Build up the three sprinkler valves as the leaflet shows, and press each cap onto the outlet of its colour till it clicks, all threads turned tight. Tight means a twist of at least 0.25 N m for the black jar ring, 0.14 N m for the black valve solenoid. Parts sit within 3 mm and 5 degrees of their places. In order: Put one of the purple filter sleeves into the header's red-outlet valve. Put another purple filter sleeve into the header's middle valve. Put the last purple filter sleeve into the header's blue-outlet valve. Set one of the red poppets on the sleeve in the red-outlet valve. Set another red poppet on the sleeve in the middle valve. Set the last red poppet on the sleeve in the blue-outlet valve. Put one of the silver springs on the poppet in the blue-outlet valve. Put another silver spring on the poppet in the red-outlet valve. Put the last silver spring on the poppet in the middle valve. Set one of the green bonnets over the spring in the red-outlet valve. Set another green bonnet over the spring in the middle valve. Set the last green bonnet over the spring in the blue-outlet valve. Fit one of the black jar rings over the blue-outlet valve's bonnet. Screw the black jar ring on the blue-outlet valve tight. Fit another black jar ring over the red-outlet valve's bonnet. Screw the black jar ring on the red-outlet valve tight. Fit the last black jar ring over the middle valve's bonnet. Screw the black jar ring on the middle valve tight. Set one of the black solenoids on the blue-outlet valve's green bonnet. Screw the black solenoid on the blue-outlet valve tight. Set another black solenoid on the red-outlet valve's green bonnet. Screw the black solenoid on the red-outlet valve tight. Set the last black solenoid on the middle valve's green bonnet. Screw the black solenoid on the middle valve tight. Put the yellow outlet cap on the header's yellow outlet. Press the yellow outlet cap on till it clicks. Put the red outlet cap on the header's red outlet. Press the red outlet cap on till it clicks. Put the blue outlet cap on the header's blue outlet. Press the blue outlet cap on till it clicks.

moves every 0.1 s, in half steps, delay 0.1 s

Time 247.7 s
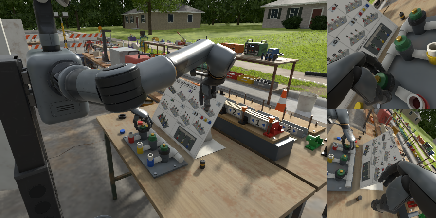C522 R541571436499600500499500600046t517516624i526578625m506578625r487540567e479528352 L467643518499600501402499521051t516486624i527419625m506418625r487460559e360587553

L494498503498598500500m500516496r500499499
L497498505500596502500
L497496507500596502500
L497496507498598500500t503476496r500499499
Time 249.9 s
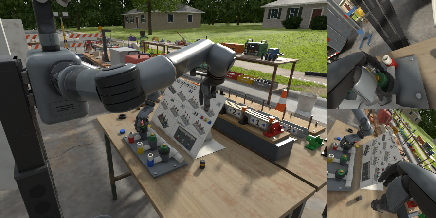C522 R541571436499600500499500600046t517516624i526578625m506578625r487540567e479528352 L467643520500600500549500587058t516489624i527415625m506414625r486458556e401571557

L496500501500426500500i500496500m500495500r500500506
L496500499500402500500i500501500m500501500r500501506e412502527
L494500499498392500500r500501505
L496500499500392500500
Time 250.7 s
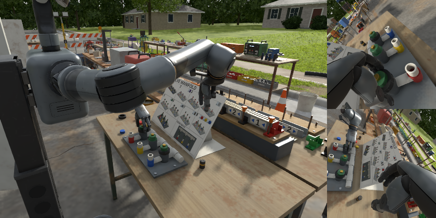C522 R541571436499600500499500600046t517516624i526578625m506578625r487540567e479529352 L466643520499600501427499568070t517496624i527410625m506410625r487459566e368575562

L501500496500398498500
L504500497502392498500
L504500497502390500500
L504502497502388500500
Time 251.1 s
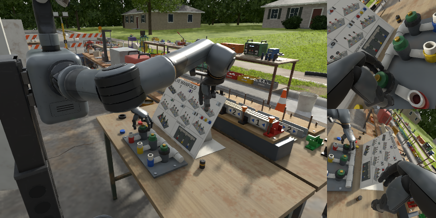C522 R541571436499600500499500600046t517516624i526578625m506578625r487540567e479529352 L467643518499600499401499488070t517496624i527410625m506410625r487459567e357599539

L506502499502388502500
L506502499502390502500
L504500497502404502500
L502500498502426502500e558516442
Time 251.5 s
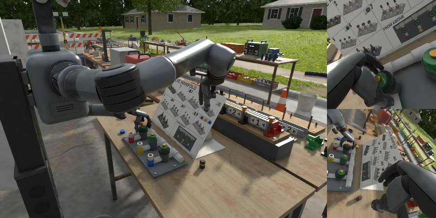C522 R541571436499600500499500600046t517516624i526578625m506578625r487540567e479529352 L468643518500600499435499424069t517496624i527410625m506410625r487459567e365609521

L502500498502456502500
L500500500502482502500
Le507498503
hold
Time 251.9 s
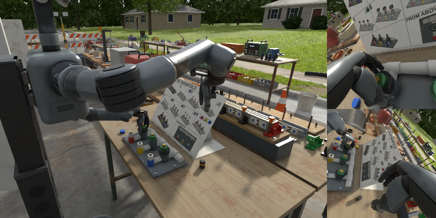C522 R541571436499600500499500600046t517516624i526578625m506578625r487540567e479528352 L468643518499600500467500406069t517496624i527410625m506410625r487459567e373611513

Li500499500
L502500498t500496500i500503500m500505500
L502500498500498500500
L500500498t500496500m500505500
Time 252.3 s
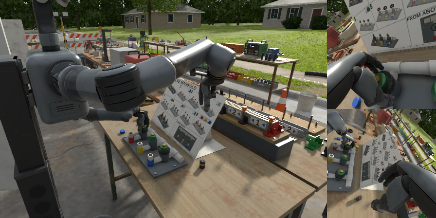C522 R541571436499600500499500600046t517516624i526578625m506578625r487540567e479528352 L468643517499600500467500406066t517495624i527411625m506413625r487459567e374611513

L498500498500500500500t500496500i500503500m500505500
Lt500496500i500504500m500505500
L500500498500502500500t500496500m500501500
Lt500496500i500504500m500499500
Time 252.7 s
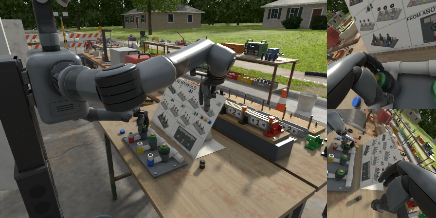C522 R541571436499600500499500600046t517516624i526578625m506578625r487540567e479528352 L468643517499600500467500406057t517490624i527416625m506417625r487459567e374611513

L500498498500502500500t500496500i500504500
L500498500500514500500t500496500i500499500
L500500502500532500500t500501500i500499500m500501500
L498500502500558500500t500491499i500505499m500506499r500500499
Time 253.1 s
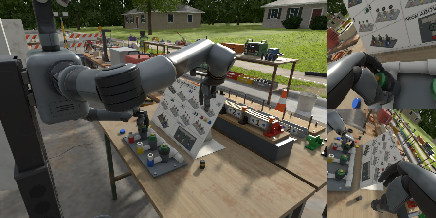C522 R541571436499600500499500600046t517516624i526578625m506578625r487540567e479528352 L468643517499600500459500409055t517487624i527416625m506415625r487459567e371611515

L494500503500582500500t500480497i499510499m500511498r500500497e442474578
L493498503500594498500t501473495i499513499m500513498
L494498503498598498500m500513498r500500497
L495498505500598500500t501474494i499514498m500515497r500500497e464434599
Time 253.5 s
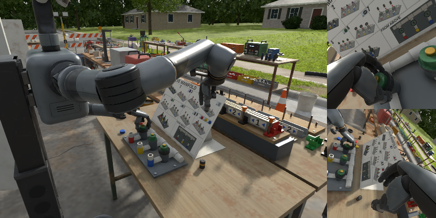C522 R541571436499600500499500600046t517516624i526578625m506578625r487540567e479529352 L468643517499600500414499450051t518485624i527418625m506416625r487459564e360603533

L495498505500598500500
L495498505500598500500r500500497
L495498505498598500500r500500497
L497498507498598500500
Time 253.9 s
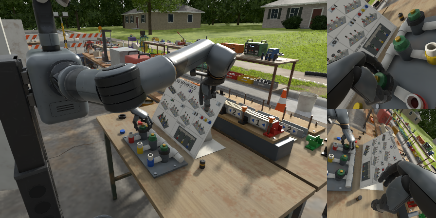C522 R541571436499600500499500600046t517516624i526578625m506578625r487540567e479528352 L467644517499600501402499522051t518484623i527418624m506416625r487459561e360585554

L498498509500598500500r500499497
L498498509500596500500
L500498508498596500500
L502496508498598500500t501475495r500499499
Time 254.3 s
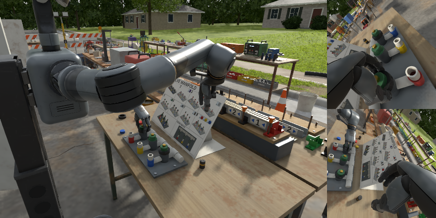C522 R541571435499600500499500600046t517516624i526578625m506578625r487540567e479528352 L466644519500600501442499581051t518484623i527418624m506416625r487458557e375570564

L503496507500600500500
L505496507500600500500
L505496507500598500500
L507496505502584500500
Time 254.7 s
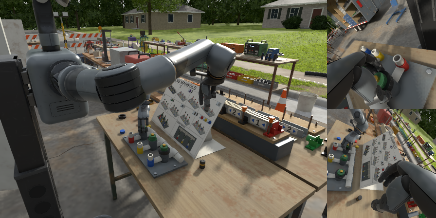C522 R541571436499600500499500600046t517516624i526578625m506578625r487540567e479528352 L467644520501600500513500599051t517484623i527418624m506416625r486458557e393570560

L507496503502564502500
L505496503500540500500
L505496503500516500500
L505496503502504500500
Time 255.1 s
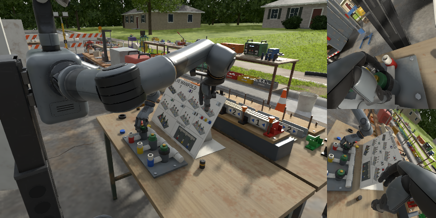C522 R541571436499600500499500600046t517516624i526578625m506578625r487540567e479528352 L467644520500600499552501586051t517484623i527418624m506416625r486458557e402570557

hold
Lt502476495i499513499
Lt501488499i500506500m500507499
Lt500501500i500499500m500500501
L503496504500498500500m500499500
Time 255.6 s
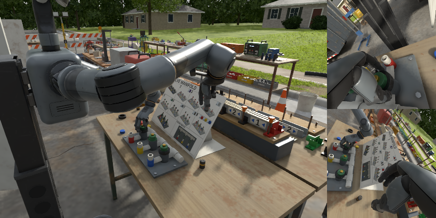C522 R541571436499600500499500600046t517516624i526578625m506578625r487540567e479528352 L467644520500600500552500585052t518485624i527418625m506416625r486458557e402570557

L502496502t500502500i500499500m500499500
Lt500502500i500499500m500499499
L502498502500498500500t500503500i500498500m500498500
L500498502500484500500t500510500i501492500m500492500r500501504
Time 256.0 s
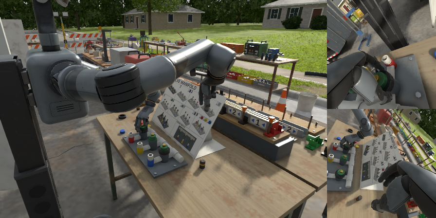C522 R541571436499600500499500600046t517516624i526578625m506578625r487540567e479528352 L468643520500600500551500586058t517487624i527414625m506412625r486458557e402570557

L498500500500464500500i501492500m500492500r500501505
L496500499500438500500i501495500m500495500r500500506
L496500499500410500500t499502500i500501500m500501500r500501505
L494500499498396500500i500503500m500504500r500501505e406496528
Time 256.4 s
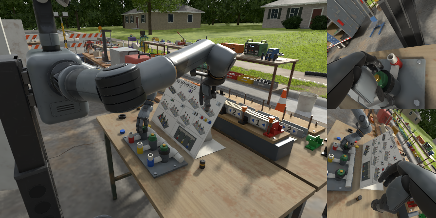C522 R541571436499600500499500600046t517516624i526578625m506578625r487540567e479528352 L468643520500600501517499598073t517496624i528407625m506406625r487458562e395571560

L494500499498392500500i500503500m500505500
L495502497500394500500e406506510
L497502494500400498500e411530491
L499500494500402498500
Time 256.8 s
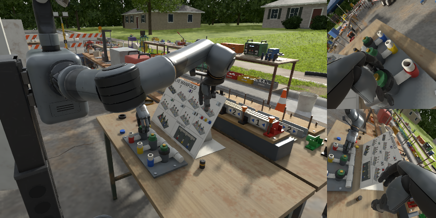C522 R541571436499600500499500600046t517516624i526578625m506578625r487540567e479529352 L466644520499600500434499575069t517496624i527410625m506410625r487459566e370573563

L498498492500402498500e430568454
L500498492500400498500e439592428
L503500495500396498500
L504500497502390498500
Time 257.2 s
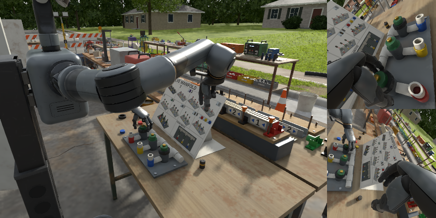C522 R541571436499600500499500600046t517516624i526578625m506578625r487540567e479529352 L466643518499600499400499509069t516496624i527411625m506411625r487459566e358590549

L504502499502390500500
L506502499502388502500
L506502497502388502500e557562391
L504500497502396502500
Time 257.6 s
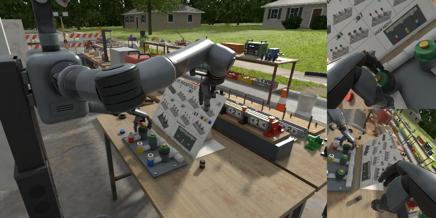C522 R541571436499600500499500600046t517516624i526578625m506578625r487540567e479529352 L468644518500600499427499432069t516496624i527411625m506411625r487459566e363608525

L504500497502416502500
L504500497502440502500
L502500498502468502500
L500500500
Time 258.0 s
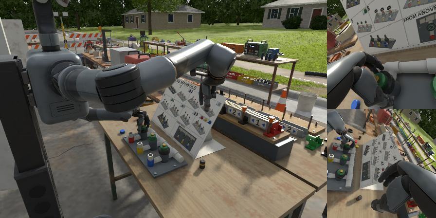C522 R541571436499600500499500600046t517516624i526578625m506578625r487540567e479529352 L468643517499600500465500406069t516496624i527411625m506411625r487459566e373612512

hold
hold
Lt500498500i500503500m500503500
L500500498500498500500t500496500i500505500m500505500
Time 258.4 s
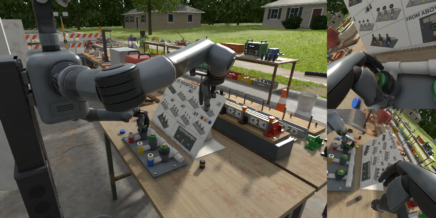C522 R541571436499600500499500600046t517516624i526578625m506578625r487540567e479529352 L468644518499600500466500406068t516496624i527411625m506411625r487459566e373612512

Li500505500
L498500500500500500500t500496500i500505500m500505500
L498500500500502500500t500496500i500505500m500505500
Li500505500m500505500
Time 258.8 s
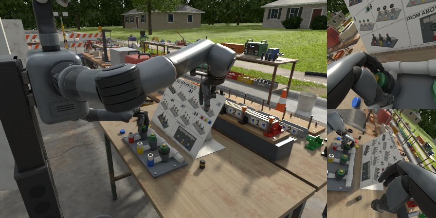C522 R541571436499600500499500600046t517516624i526578625m506578625r487540567e479529352 L468644517499600500466500406058t517491624i527417625m506417625r487459566e373612512

L500500498500502500500t500496500i500501500m500500499
L500500498500506500500t500496500i500499500
L500500498500522500500t500496500i500499500
L498498500500542500500i500503500m500504500e469490541
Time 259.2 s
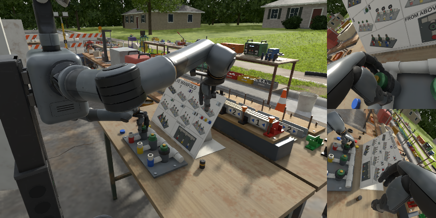C522 R541571436499600500499500600046t517516624i526578625m506578625r487540567e479529352 L468644517499600500459500409055t517488624i527417625m506416624r487459566e371611513

L496498501500566500500t501487499i499509500m500510499r500500498
L496500501500588500500t501478496i499514498m500514497r500500497e441468585
L494498501498596498500t501475495i499514498m500514497
L492498502498598498500t501474495i499515498m500515497r500500497
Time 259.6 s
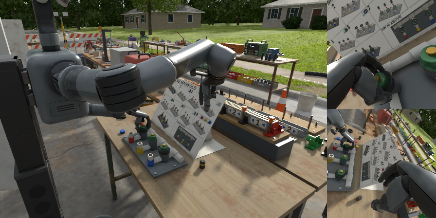C522 R541571436499600500499500600046t517516624i526578625m506578625r487540567e479528352 L468644517499600500414499449051t517486624i527419625m506418624r487459564e360605530

L494498501500598500500i499516498r500500497e472430601
L494496501500598500500m500516497
L493496503500598500500r500500497
L493498503498598500500
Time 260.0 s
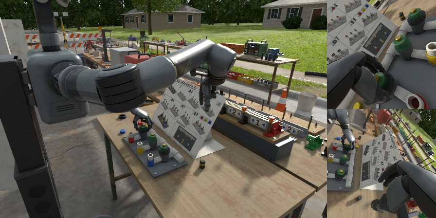C522 R541571436499600500499500600046t517516624i526578625m506578625r487540567e479528352 L467644518500600501402499521051t516485624i527418625m506417625r487459561e359588552

L493498503498598500500
L493498505500594500500t503476495r500499498
L495498507500594502500e571448531
L496496509500596502500
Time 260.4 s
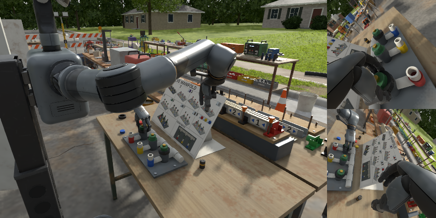C522 R541571435499600500499500600046t517516624i526578625m506578625r487540567e479529352 L467644519501600501441500581051t516485623i527418625m506417625r487459558e372571564

L498496509498598502500m500517496r500499499
L500496508500600502500
L500496508500600502500
L502494508502596502500
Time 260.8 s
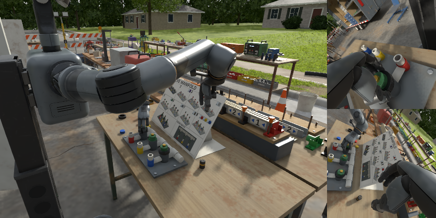C522 R541571436499600500499500600046t517516624i526578625m506578625r487540567e479529352 L467644520501600499511500599051t515485623i527418625m506417625r486458557e390571561

L502494508502580502500
L502494508502558502500
L502494508502532500500
L501494506502512500500
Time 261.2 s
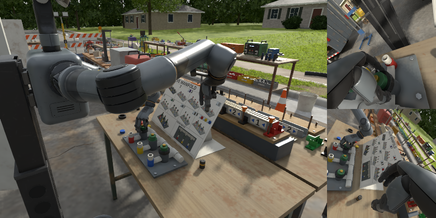C522 R541571435499600500499500600046t517516624i526578625m506578625r487540567e479529352 L467644520500600499552501585051t516485624i527418625m506417625r486458557e401571557

hold
Lt504476495
Lt504480497i499513499m500514497
Lt501493499i500505499m500505499
Lt500501500i500499500m500499500
L500494508502498500500i500499500m500499500
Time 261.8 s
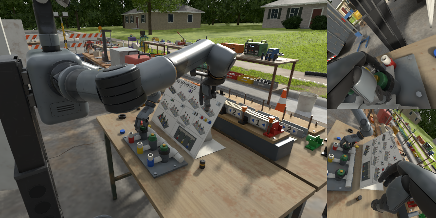C522 R541571436499600500499500600046t517516624i526578625m506578625r487540567e479529352 L467644520500600499554500584052t516486624i527418625m506417625r486458557e402570557

Lt500502500i500499500m500499500
L501498504500498500500t500503500i500499500m500499500
L500500502500496500500t500506500i500496500m500497500r500500501
L500500502500480500500t501509500i501492500m500494499r500501505
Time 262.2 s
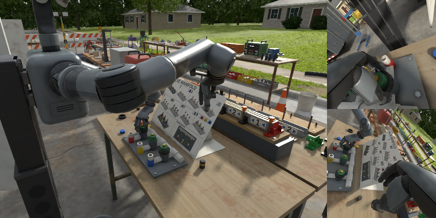C522 R541571436499600500499500600046t517516624i526578625m506578625r487540567e479529352 L467644520501600500553500585058t516488624i527415625m506412625r486458557e401570557

L498498500500458500500t501507500m500494499
L496500499500428500500i500498500m500497499r500501505e440496526
L493500497498404500500i500502500m500502500r500501505
L493500497498394500500m500504500
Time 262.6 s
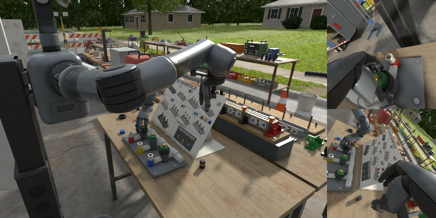C522 R541571436499600500499500600046t517516624i526578625m506578625r487540567e479528352 L467644520500600501514499599072t516496624i528408625m506407624r487459563e389570562

L495500497500392500500r500501503
L497500494500396500500i500501500e409508505
L499502494498402498500r500500501e414534486
L501500494500402498500
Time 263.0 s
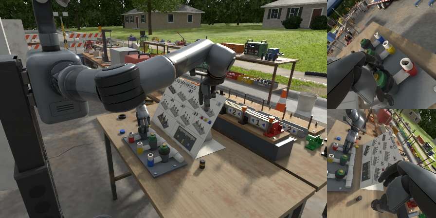C522 R541571436499600500499500600046t517516624i526578625m506578625r487540567e479529352 L466644520499600501439499579069t516496624i527411625m506410624r487460566e369573563

L501500494500402498500e431576448
L503498493500398498500
L504500497502392498500
L506500497502390500500
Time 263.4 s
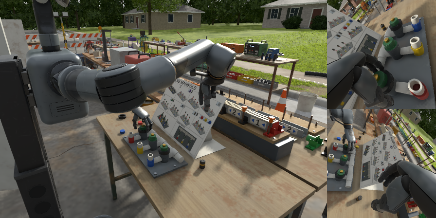C522 R541571436499600500499500600046t517516624i526578625m506578625r487540567e479529352 L466644518499600499401499516069t516496624i527411625m506411624r487460567e357592548

L506502497502390500500
L506502499502388500500
L504502499502388502500
L504500499502400502500e566538406
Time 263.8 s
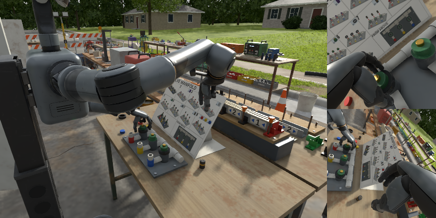C522 R541571436499600500499500600046t517516624i526578625m506578625r487540567e479529352 L468644518500600499422499437069t516496624i527411625m506411624r487460567e364609523

L504500497502422502500
L502500498502448502500
L500500500
hold
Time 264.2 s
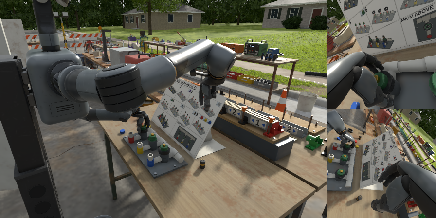C522 R541571436499600500499500600046t517516624i526578625m506578625r487540567e479528352 L468644517499600500463500407069t516496624i527411625m506411624r487460567e372612512

L500500500500500500500
hold
hold
L500500498500498500500t500495500i500505500m500505500
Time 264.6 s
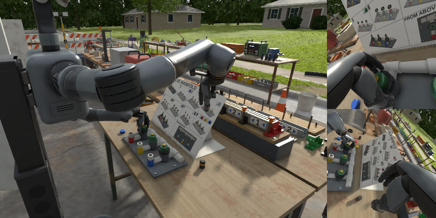C522 R541571436499600500499500600046t517516624i526578625m506578625r487540567e479529352 L468644517499600500463500407069t516496624i527411625m506411624r487460567e372612512

hold
Lt500495500i500505500m500505500
Lt500496500i500505500m500505500
Lt500496500i500505500m500505500
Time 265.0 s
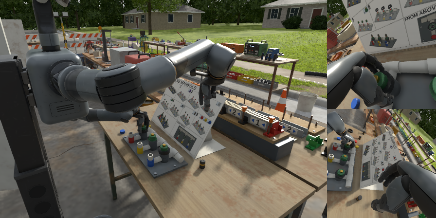C522 R541571436499600500499500600046t517516624i526578625m506578625r487540567e479529352 L468644517499600500464500407059t517491624i527416625m506415624r487460567e372612512

L500500498500502500500t500496500i500501500m500499500
Lt500496500i500499500m500499500
L498500498500504500500i500502500m500503500
L498500500500520500500t501488499i499509500m500509499r500500498
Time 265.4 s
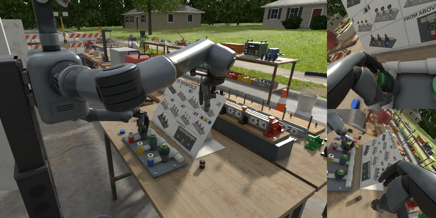C522 R541571436499600500499500600046t517516624i526578625m506578625r487540567e479529352 L468644517499600500463500407055t517488624i527416625m506415625r487460567e372612512

L500500502500542500500t501478497i499514499m500514498r500500497
L498500502500568500500t502475496i499515498m500515497e454480566
L496500503500586500500t502473495i499515498m500515497r500500497
L494500503500594500500r500500497
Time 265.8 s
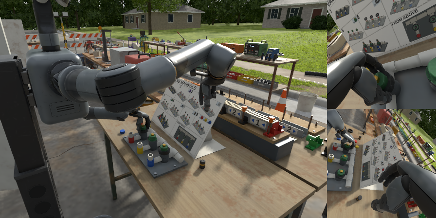C522 R541571436499600500499500600046t517516624i526578625m506578625r487540567e479528352 L468644517499600501430500429051t517487624i527420625m506419625r487460564e363608525

L495500505500596500500e458444598
L497500505500596500500r500500497
L497500505498596500500
L497500507498598500500
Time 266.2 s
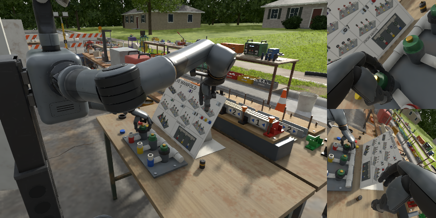C522 R541571435499600500499500600046t517516624i526578625m506578625r487540567e479529352 L467644518499600501400499494051t517487624i527420625m506419625r487460560e358594546

L497500507500596500500t501473495r500499497
L500502508500596500500
L500502510498592502500
L502500510498574502500
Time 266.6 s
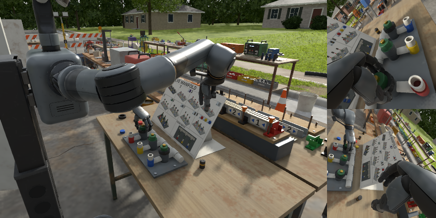C522 R541571435499600500499500600046t517516624i526578625m506578625r487540567e479528352 L467645518500600501422499562051t517486624i527419625m506419625r487459557e369575562

L502500510498554500500t500473495r500498499
L502500508500530500500
hold
hold
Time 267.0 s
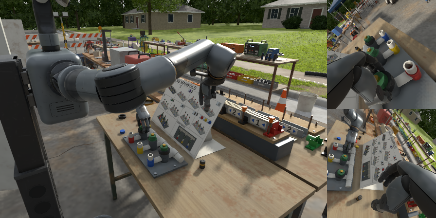C522 R541571435499600500499500600046t517516624i526578625m506578625r487540567e479528352 L467645519500600500446500584051t517486624i527419625m506418625r486457556e374572564

hold
L503500507500530500500
L504498509500560500500
L504498509500570500500
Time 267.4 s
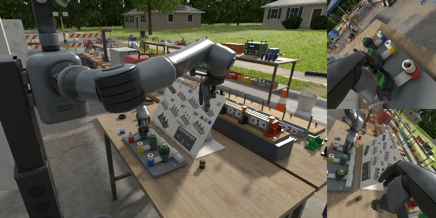C522 R541571435499600500499500600046t517516624i526578625m506578625r487540567e479529352 L467645519500600500460500592051t516486624i527419625m506418625r486457556e380571563

L506496509500566500500
L503496507500542500500
hold
L503496506502504500500
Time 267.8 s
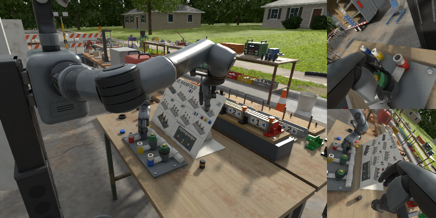C522 R541571435499600500499500600046t517516624i526578625m506578625r487540567e479529352 L467645519500600499497501600051t518486624i527419625m506418625r486457556e387572562

hold
L503496506500506500500t499475495m500516496
L503496507502528500500
L503496507502548500500
